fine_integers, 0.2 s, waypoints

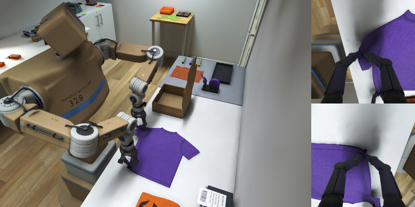R 362 -75 33, 0 0 -100, -100 0 0, 0, tips 0 -7 146, 0 9 147. L 294 160 50, 0 0 -100, 100 0 0, 0, tips 0 8 146, 0 -9 147. Base. Camera 721 -575 947, -31 70 -64, 91 40 0
36157,-7537,3286,-22251,22165,-6,0,0,-743,14595,0,891,14696,29361,15969,4982,22203,22225,17,0,0,768,14620,0,-862,14667,0,0,0

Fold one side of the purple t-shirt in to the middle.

34268,-7577,3332,-22279,22178,2,0,0,1690,13208,0,-2523,12503,27504,15967,5228,22217,22247,-46,0,0,-1718,13165,0,2480,12507,5,-1,0
